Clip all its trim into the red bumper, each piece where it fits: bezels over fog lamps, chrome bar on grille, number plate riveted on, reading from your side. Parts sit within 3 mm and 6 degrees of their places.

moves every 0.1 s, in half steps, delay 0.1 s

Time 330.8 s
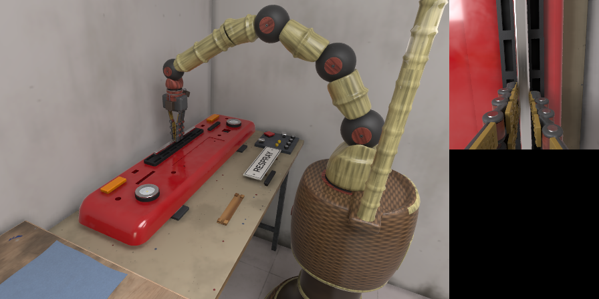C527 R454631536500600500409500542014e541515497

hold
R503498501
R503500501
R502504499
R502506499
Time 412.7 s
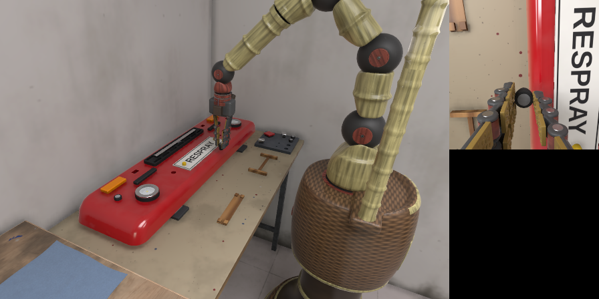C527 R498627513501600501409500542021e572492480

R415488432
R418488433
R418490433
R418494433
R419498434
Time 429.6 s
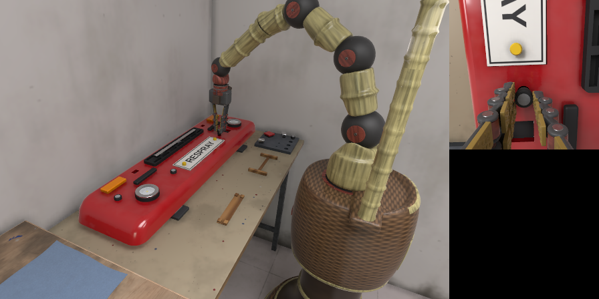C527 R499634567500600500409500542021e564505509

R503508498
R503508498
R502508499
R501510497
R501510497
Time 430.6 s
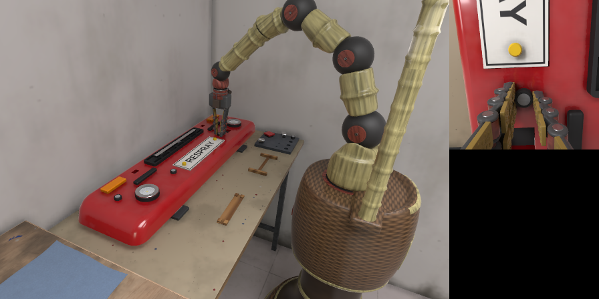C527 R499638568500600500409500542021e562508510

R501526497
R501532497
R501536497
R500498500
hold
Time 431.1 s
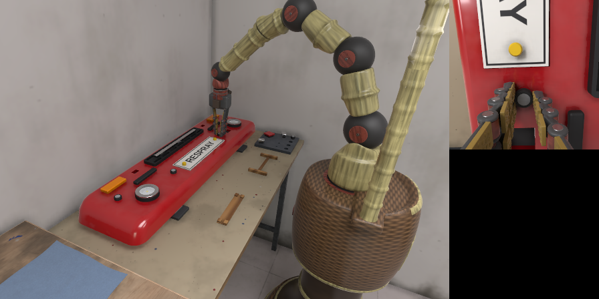C527 R500638568501600500409501542021e562508511

hold
hold
hold
hold
R501494497
R501490497
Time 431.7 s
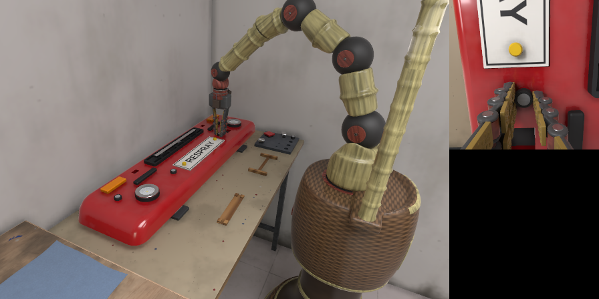C527 R500638568501600500409501542021e562508510

hold
hold
R502496496
hold
hold
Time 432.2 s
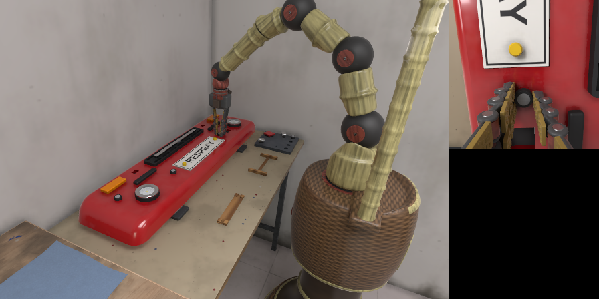C527 R500638568501600500409500542021e563507510

hold
R501496497
hold
hold
hold
R501496497500500500516
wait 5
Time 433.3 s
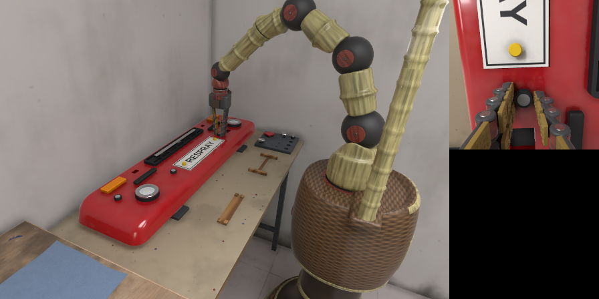C527 R499638567501600500409501542028e562507510

hold
hold
R504492499
R508474502
R519458506501504502500
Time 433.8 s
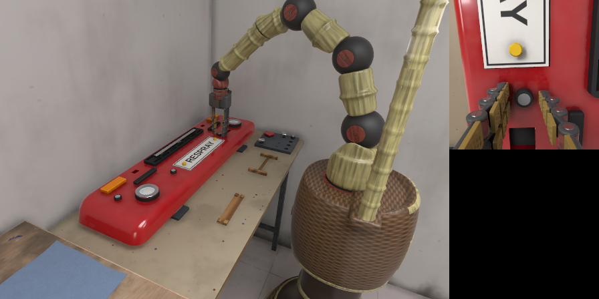C527 R500636568501600500409501542037e563506509

R551464518501520502500
R582480531500536500500
R599496539500544500500
R603502544500546500500
R606506542499546498500
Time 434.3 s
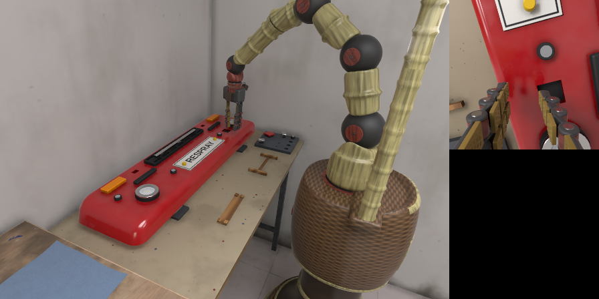C527 R520632576500600500426500568037e575501511

R603504541499546498500
R605506540502548499500
R605506540502548499500
R605512540501546497500
R603516541501546497500
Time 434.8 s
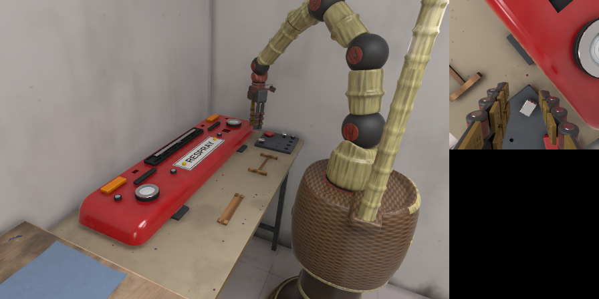C527 R548635588499600500462500592037e587500516

R602520539502546499500
R602522539502548499500
R602522539502548499500
R602522539501546497500
R602522539501546497500
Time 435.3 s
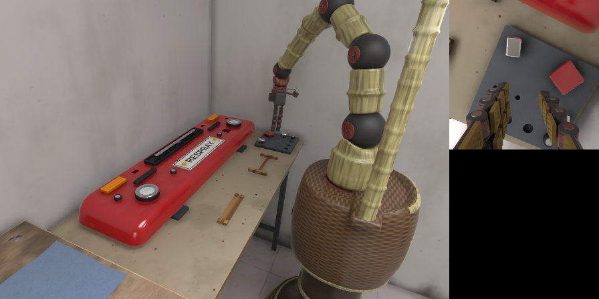C527 R572641598499600500500500600037e595502522

R599522539502546499500
R591524535502546499500
R578526529502544499500
R554528519501528497500
R531526510501512497500
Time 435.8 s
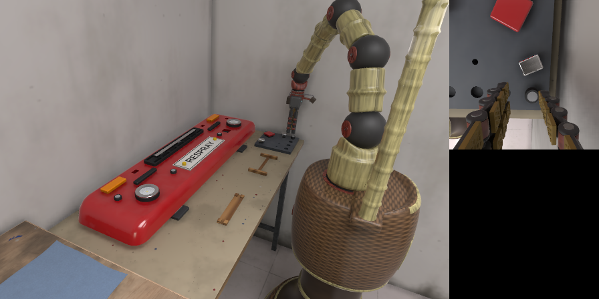C527 R597649608499600500541501591037e606509532

R511516502
hold
R501496497
hold
R502500499
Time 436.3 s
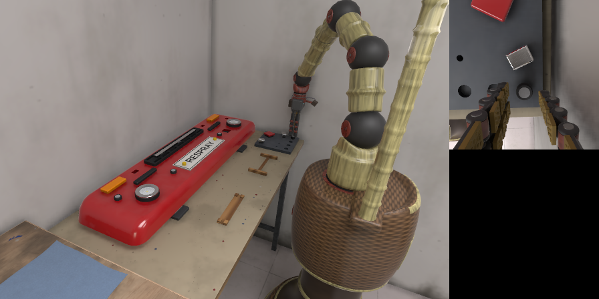C527 R598651609500600500542500591037e607510533

R502510499
R501520497
R501522497
R499516498
R501506497
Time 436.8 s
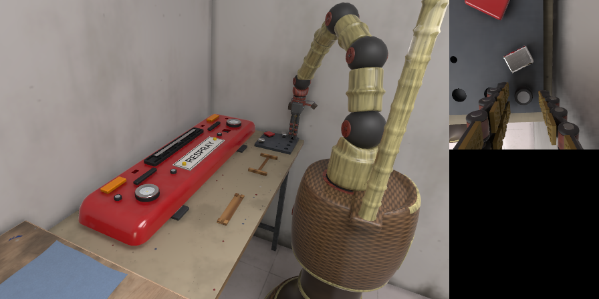C527 R598656609500600500542500591037e606513536

hold
hold
hold
R501498497501502502462
hold
R501496497500500500500
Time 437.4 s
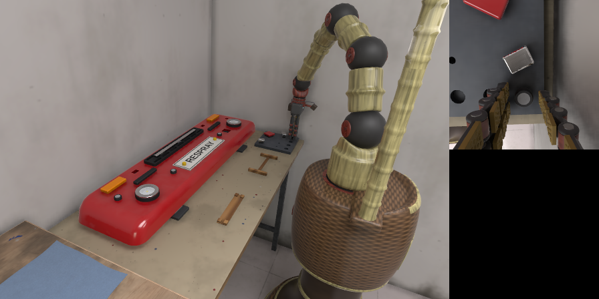C527 R598657609500600500542500591037e606513536

hold
hold
hold
hold
hold
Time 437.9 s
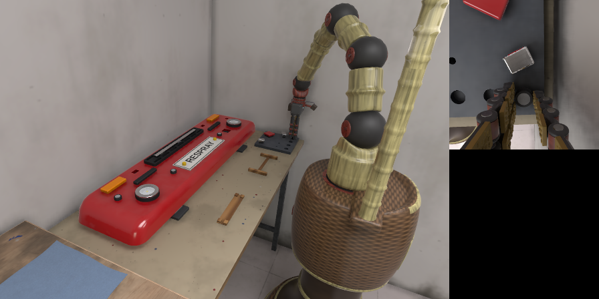C527 R598657609500600500542500591022e606513536

hold
hold
R501492497
R501474497
R494452499
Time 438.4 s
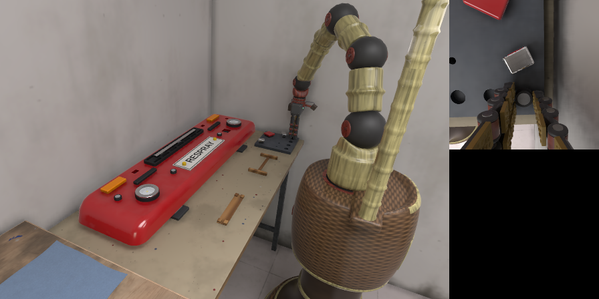C527 R598657609500600500542500591021e606513535

R473432504
R447428507
R419438512
R402454513
R394462514
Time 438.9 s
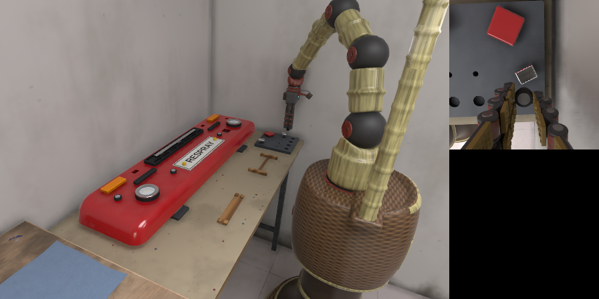C527 R585641611500600500542500591021e600507530

R394462514
R394462514
R394464514
R392470515
R391478514
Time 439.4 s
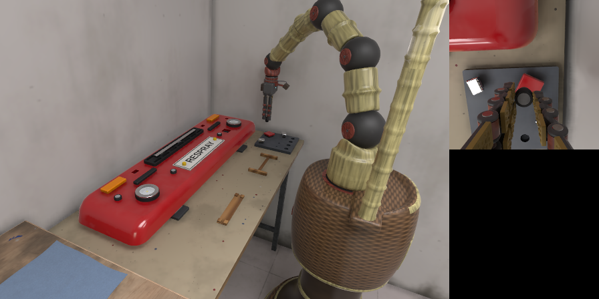C527 R556632615501600500542500591021e587509531

R389484515
R389488515
R389490515
R392492515
R400494513
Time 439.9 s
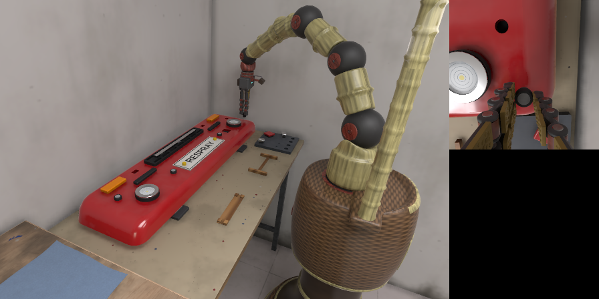C527 R529629620501600500542500591021e575517535

R413500511
R440510507
R465518502
R487512499
hold
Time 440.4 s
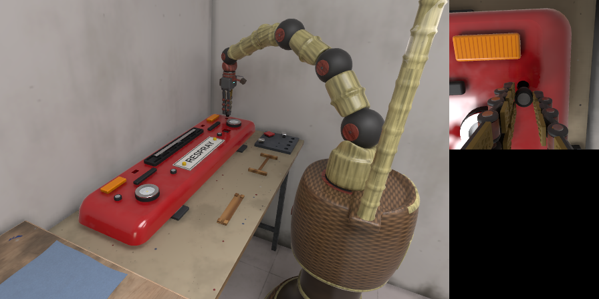C527 R509632623500600500542500591021e564528540

hold
hold
hold
R502498499
R502500499
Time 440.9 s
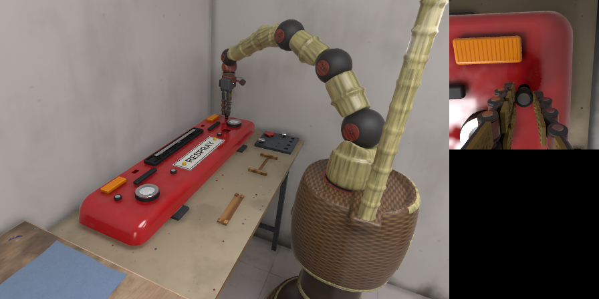C527 R509632623500600500542500591021e564527539

R501504497
R501506497
R501508497
R502508496
R502508496
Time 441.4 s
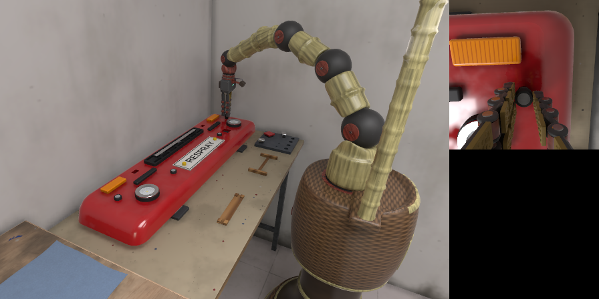C527 R509634623500600500542500591021e563528540

R501508497
R501508497
R501508497
R502508496
R502510496
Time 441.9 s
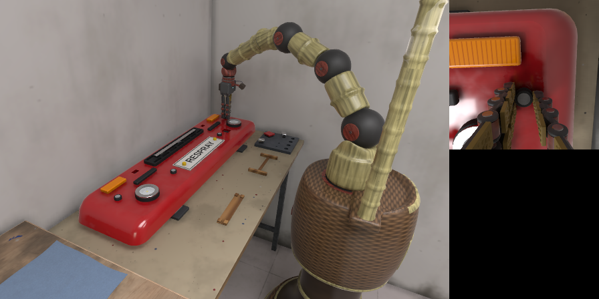C527 R508637623500600500542500591021e563530541

R502514496
R502520496
R502524496
R501528497
R501532497
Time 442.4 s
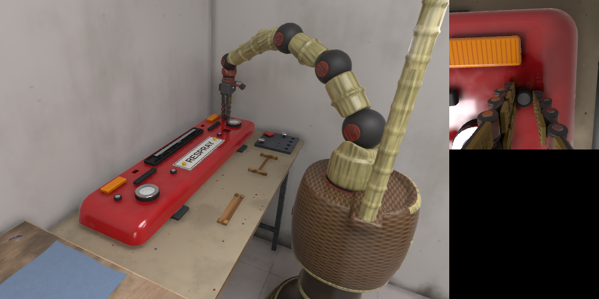C527 R509638623499600500542500591021e563531541

R501536497
R501542497
R500500500500500500500
hold
hold
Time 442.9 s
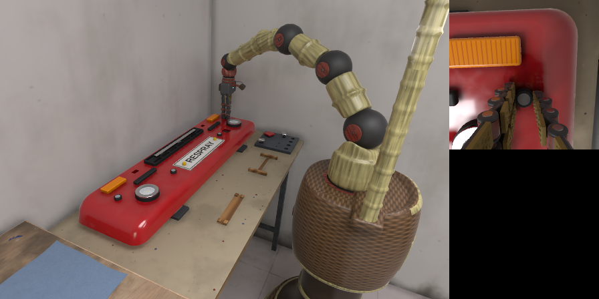C527 R509638623500600501542500591021e562531541

hold
hold
hold
R501494497
R501490497
hold
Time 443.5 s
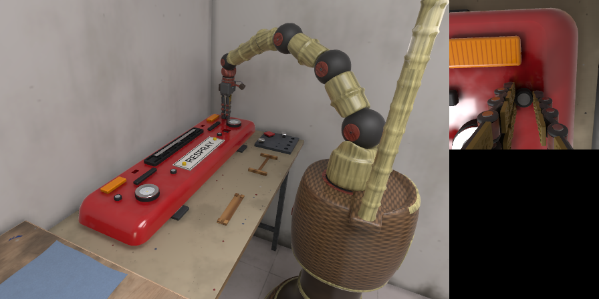C527 R509638623500600500542500591021e563530541

hold
R502494496500500500500
hold
hold
hold
R502494496500500500515
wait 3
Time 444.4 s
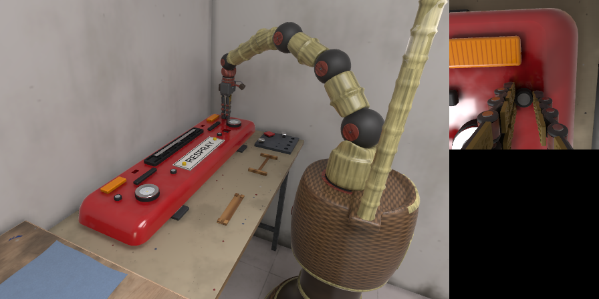C527 R509638623500600500542500591021e563530540

hold
hold
hold
hold
R501490497
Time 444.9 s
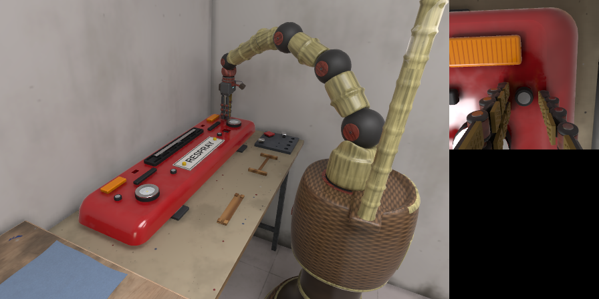C527 R509638623500600500542500591036e563530540

R502470496
R512454489501496502500
R536456475501492502500
R561468458500488500500
R578484447500486500500
